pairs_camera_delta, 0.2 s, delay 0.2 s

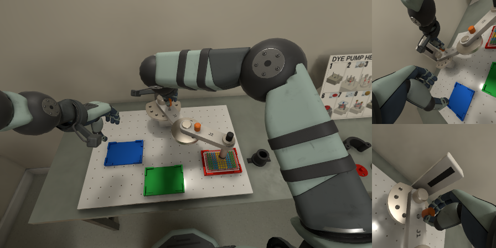R -64 -85 644, 0 59 81, 9 -80 59, 14, tips 12 26 104, 17 54 105, 3 51 105, -10 46 102. L -207 14 474, -1 59 81, -26 78 -57, 44, tips 13 -11 104, 18 -68 105, 4 -68 105, -11 -68 103. Base. Head -6 53. Camera 652, 0 -60 -80

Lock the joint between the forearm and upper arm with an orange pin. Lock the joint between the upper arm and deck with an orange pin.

R: position x=+0 y=+5 z=+8 grip=-14 thumb thumb_x=+1 thumb_y=+21 thumb_z=-8 index index_x=-1 index_y=-15 index_z=-6 middle middle_x=+1 middle_y=-7 middle_z=-3 ring ring_x=+0 ring_y=+0 ring_z=+0 | L: grip=+1 thumb thumb_x=+0 thumb_y=-1 thumb_z=+0 index index_x=+0 index_y=-1 index_z=+0 ring ring_x=+0 ring_y=+0 ring_z=+0 | base forward=+0 left=+0 turn_left=+0.0
